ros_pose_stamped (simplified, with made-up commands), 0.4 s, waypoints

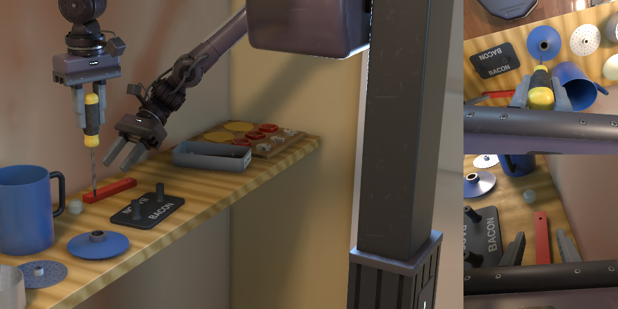R 555 -62 915, 11 81 -57, 99 -13 0, 46. L 418 169 1098, 0 0 -100, 31 95 0, 28. Base. Camera -477 1169 1500, 48 -81 -33, -86 -52 1
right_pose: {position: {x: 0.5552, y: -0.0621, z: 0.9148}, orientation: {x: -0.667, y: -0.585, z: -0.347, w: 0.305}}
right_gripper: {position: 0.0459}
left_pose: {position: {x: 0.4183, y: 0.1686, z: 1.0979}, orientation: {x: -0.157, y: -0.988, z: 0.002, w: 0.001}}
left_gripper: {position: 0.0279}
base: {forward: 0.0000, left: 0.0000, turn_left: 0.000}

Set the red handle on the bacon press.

right_pose: {position: {x: 0.5576, y: -0.0465, z: 0.8656}, orientation: {x: -0.667, y: -0.584, z: -0.347, w: 0.305}}
left_pose: {position: {x: 0.4182, y: 0.1688, z: 1.0982}, orientation: {x: -0.157, y: -0.988, z: 0.002, w: 0.001}}
left_gripper: {position: 0.0002}
